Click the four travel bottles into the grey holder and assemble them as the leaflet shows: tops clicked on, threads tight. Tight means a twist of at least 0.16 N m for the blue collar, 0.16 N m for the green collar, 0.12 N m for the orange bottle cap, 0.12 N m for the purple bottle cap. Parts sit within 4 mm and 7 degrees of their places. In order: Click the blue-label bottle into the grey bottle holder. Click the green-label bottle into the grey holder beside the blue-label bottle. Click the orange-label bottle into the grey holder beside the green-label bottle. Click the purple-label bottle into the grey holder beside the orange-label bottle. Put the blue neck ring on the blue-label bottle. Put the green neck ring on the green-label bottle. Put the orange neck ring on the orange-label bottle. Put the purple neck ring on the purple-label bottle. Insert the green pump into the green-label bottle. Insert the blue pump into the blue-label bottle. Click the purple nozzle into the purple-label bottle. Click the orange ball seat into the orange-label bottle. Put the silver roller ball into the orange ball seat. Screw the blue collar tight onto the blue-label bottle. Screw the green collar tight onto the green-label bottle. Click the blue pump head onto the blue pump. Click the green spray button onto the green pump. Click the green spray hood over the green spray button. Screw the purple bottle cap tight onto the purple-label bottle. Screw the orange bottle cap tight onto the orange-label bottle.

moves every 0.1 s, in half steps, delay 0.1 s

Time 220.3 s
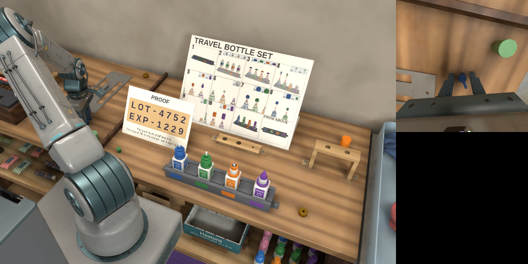C544 R399708482500600500486500401034e396588419

R500500498500500500478
hold
hold
hold
R504486498
R508466495500500500493
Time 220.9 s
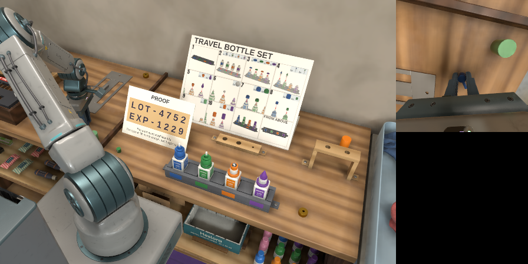C544 R399708482500600500486500401017e396588418

R528446482500496500504
R553438464500490500500
R581442447500482500500
R598452434500474500500
R607460429498466498500
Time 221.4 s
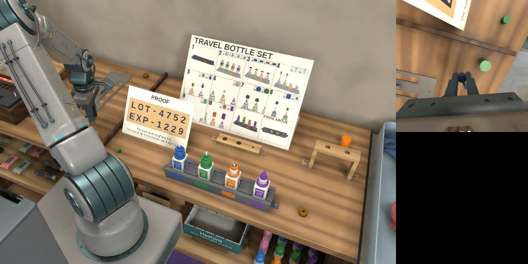C544 R411695474500600501495501400017e403576413

R609464427498462498500
R609464427500458498500
R609464427500454500500
R609464427500452500500
R609466427498452498500e572456452
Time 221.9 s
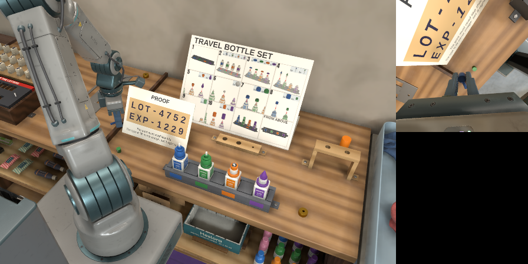C544 R438686456499600501530501405017e423559404

R607466427498454498500e567462448
R607464427498454498500e565466443
R609464427500458498500
R609464427500460498500
R605466429500466500500
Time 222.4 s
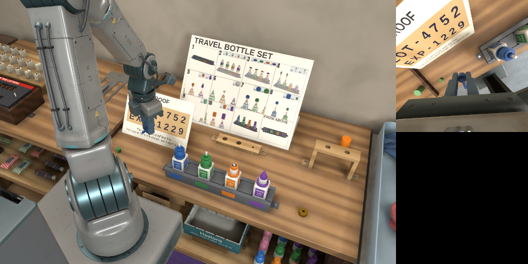C544 R467676437500600501567501426017e445548386

R600470434498472500500
R583484445498482498500
R559502463498488498500
R532512479
R515508493
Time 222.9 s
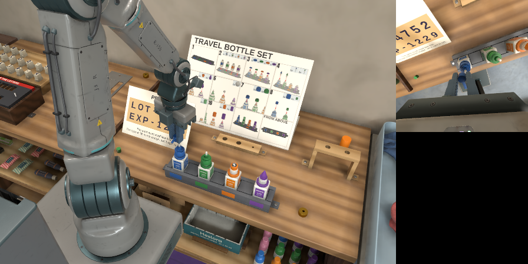C544 R485673425499600500578500437017e452546380

R504502498
hold
hold
R500502500
R500506500498502500500
R500508500
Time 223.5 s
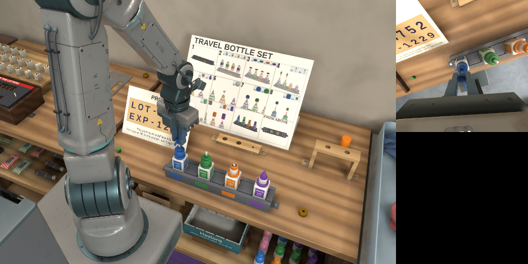C544 R486674424500600500578500437017e452546381

R502508500
R502512500
R500516498
R500514500
R500510498
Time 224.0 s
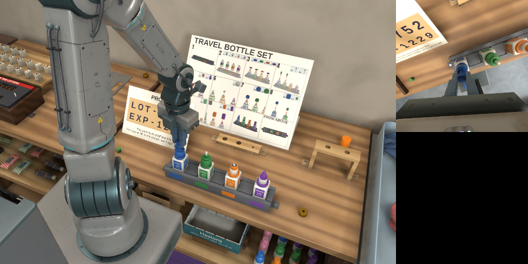C544 R486676425500600499577500436017e452547384

hold
hold
R500516500
R500524500
R500530500
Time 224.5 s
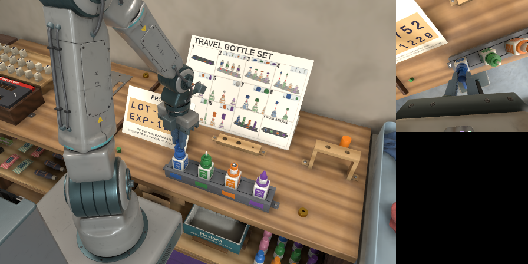C544 R486677425500600499577500436017e452547385

R500534498
R500526498
hold
hold
hold
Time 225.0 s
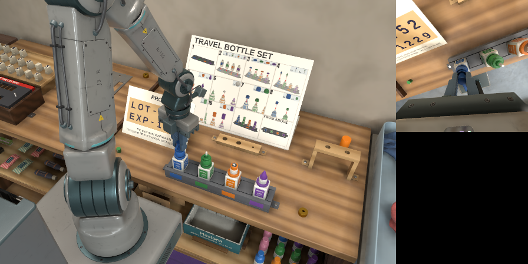C544 R486680425500600500577500436017e453548388

hold
R498504498
R498496498
R500494498
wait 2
R500494498500500502514
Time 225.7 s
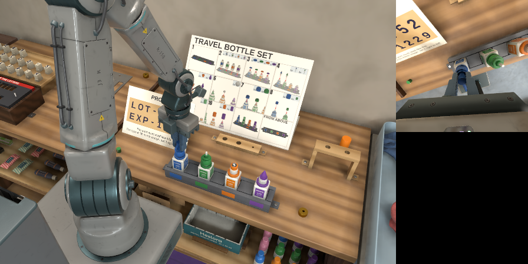C544 R486680425500600499577500436017e452548387

hold
R500494500500500500500
hold
R500496500
R500478500
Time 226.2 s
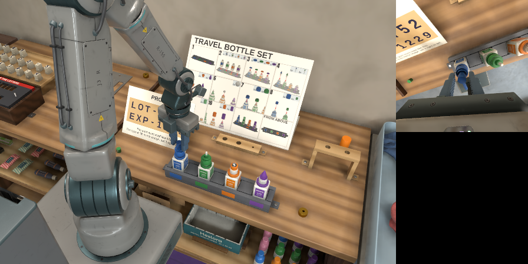C544 R486679424499600499577500436031e452548387

R498456502
R490444505
R477448508
R456472520
R433500530
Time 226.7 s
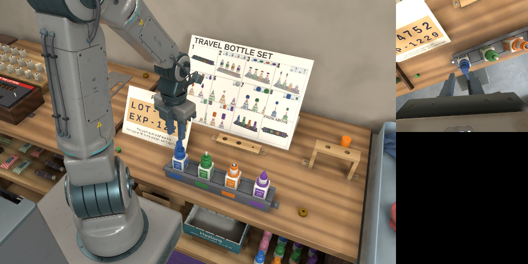C544 R483668426500600499577500436031e452545376

R412532541
R402554544e458516567
R400568545e449524582
R402572546502500500500e445530584
R402572546
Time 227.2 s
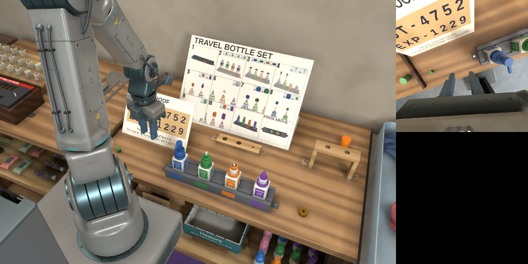C544 R460679436500600499577499436031e444548385

R402572544
R404572544
R412572543
R433564532
R458552518
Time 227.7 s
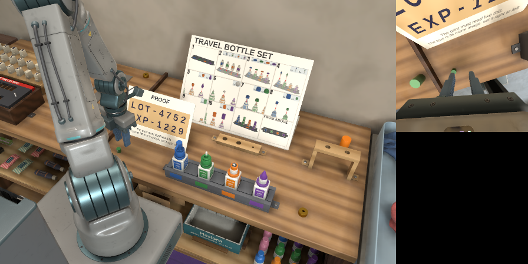C544 R437697446501600499577499436031e430558405

R481530508
hold
hold
hold
hold
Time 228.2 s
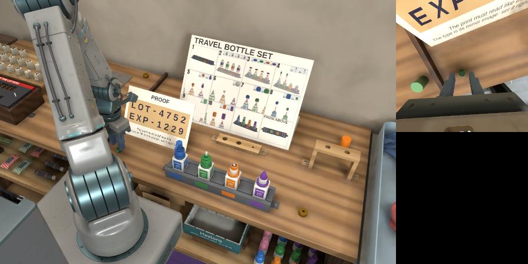C544 R434702448500600500577500436031e427563411

R502514500
R502526500
R500530500
R500524500
R500514498
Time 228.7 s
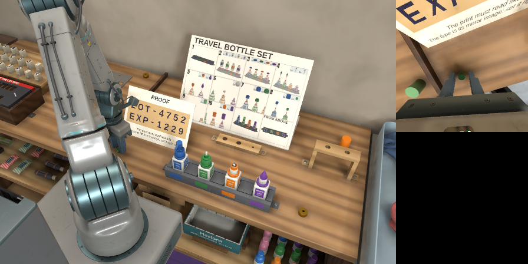C544 R434706448500600500577500436031e427565415

hold
hold
hold
R500500500500500500479
hold
hold
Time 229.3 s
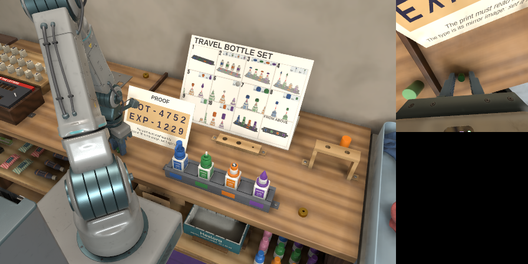C544 R434708447500600500577500436019e428567416

hold
R500496500
R504478500500500500495
R516456501
R548438506500502500500
R578432509500504500500
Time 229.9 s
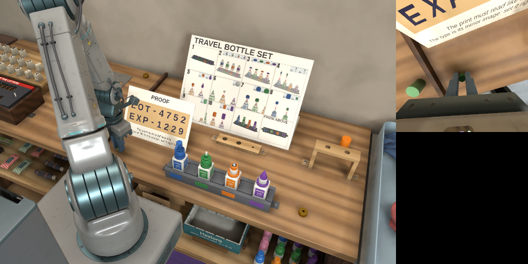C544 R435704448500600500577500436014e428564413

R606436507500508500500
R618446500500510500500
R623452489500512500500
R620454478500512498500
R618454464500514498500
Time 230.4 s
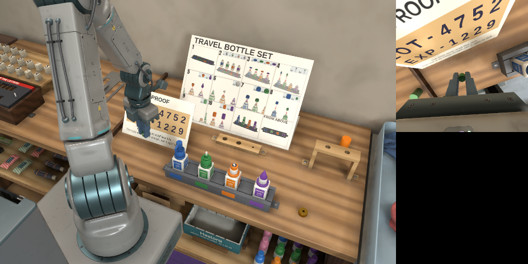C544 R460689449499600500573500432014e441556404

R614454454498516498500e537480463
R610454441498516500500e534478457
R600454430500514500500e531478448
R591454420500514500500
R586456413498512498500
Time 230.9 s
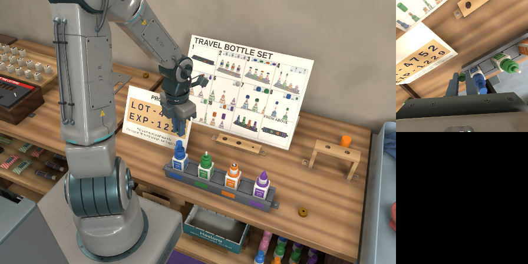C544 R487677436500600500564500423014e451550393

R572468416498508498500
R557484425498506500500
R537508445
R523524468
R509522487
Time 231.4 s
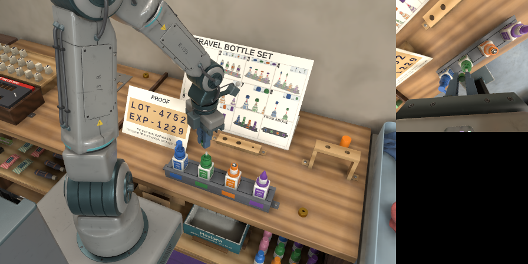C544 R504671417499600500558500418014e457547382

hold
hold
hold
hold
R500502502
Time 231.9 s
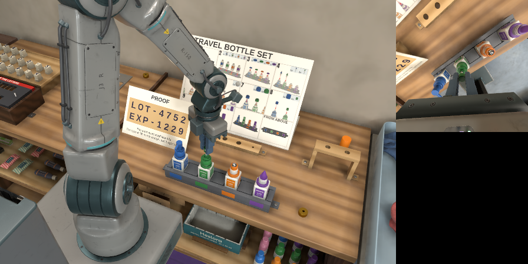C544 R505674416500600499558500419014e458547385

hold
R500506502
R500508500
R500514498
R500516500
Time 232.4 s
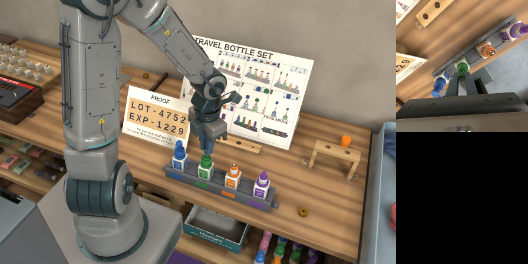C544 R505675416500600499558500419014e458548386

R500514500
hold
hold
hold
R500508500
R500516500
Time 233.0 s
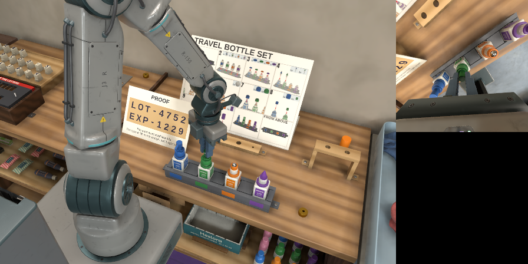C544 R505677416500600499558500418014e459549388

R500522500
R500528500
R500528500
hold
hold
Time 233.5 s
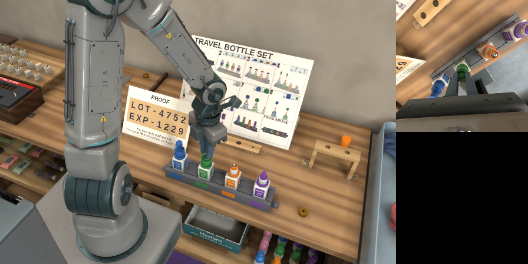C544 R505679416500600500558500418014e460549390

hold
hold
R498506498
R498496498
R498494498
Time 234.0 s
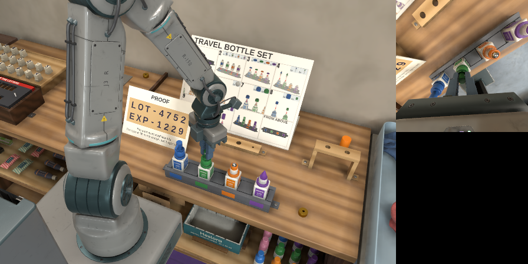C544 R505679416500600500558500419014e460550390

hold
hold
R498494498500500500530
hold
R500496500
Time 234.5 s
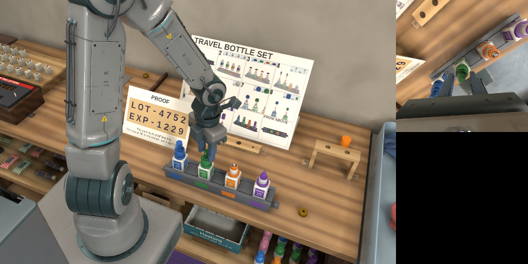C544 R505679416500600500558500419044e460549389

hold
R502496502
R500476500
R496456502
R478442504
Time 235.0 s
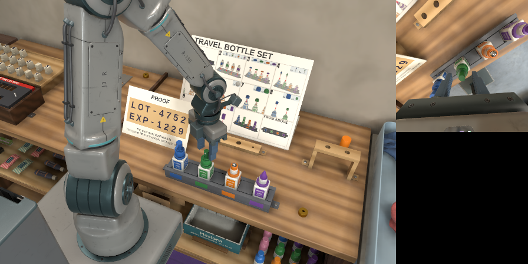C544 R505676416500600500558500419044e459549388

R455444510500502500500
R422462521500506502500
R395486529500508502500
R380510538500510500500
R378522540500512500500
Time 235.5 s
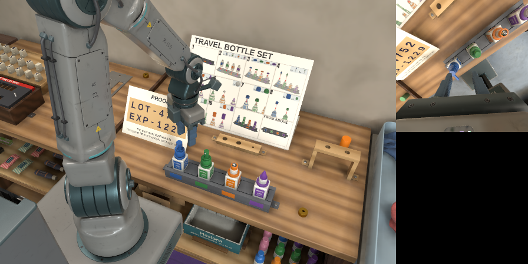C544 R488667420500600500555500416044e454544371

R380528544500514502500
R379530548500514502500
R381530552502516502500
R381530556502516502500
R384528560502518502500e441518559
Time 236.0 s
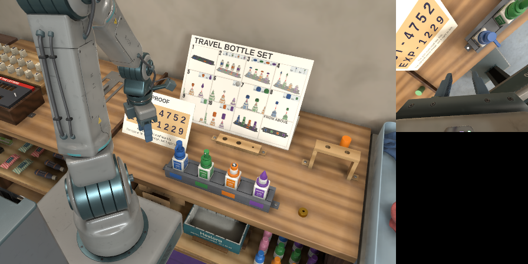C544 R458673432500600500544500410044e447545377

R384530562500516500500e432524562
R386530566500516500500e430528562
R390530569500514502500e435534561
R393532571502514502500
R397536571502510502500
